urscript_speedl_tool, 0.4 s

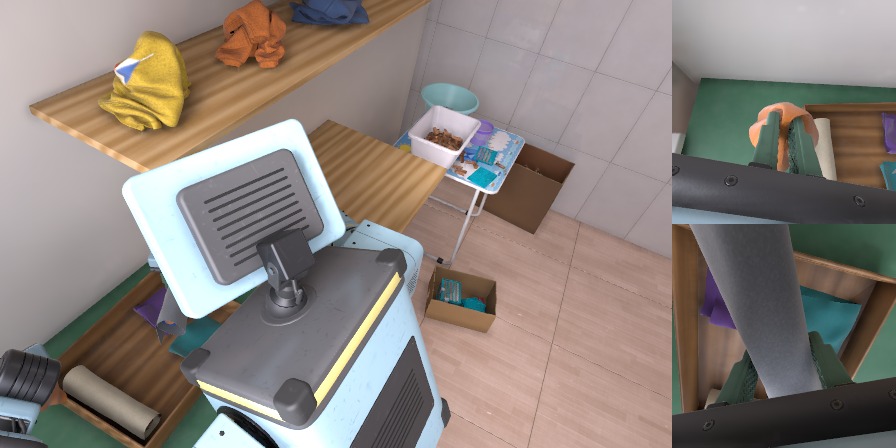R -300 974 736, 0 100 -1, 100 0 0, 50. L -500 792 385, -62 70 36, 61 13 78, 11. Base. Camera 1149, 7 69 72, 99 -10 0

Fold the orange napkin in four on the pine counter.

speedl(in_tool([-0.035, -0.026, 0.013, -0.01, 0.00, -0.63]), a=5) # right
rq_move(153) # right
speedl(in_tool([0.000, 0.000, 0.000, 0.00, 0.00, 0.00]), a=5) # left
rq_move(241) # left
set_base([0.000, 0.000, 0.000])
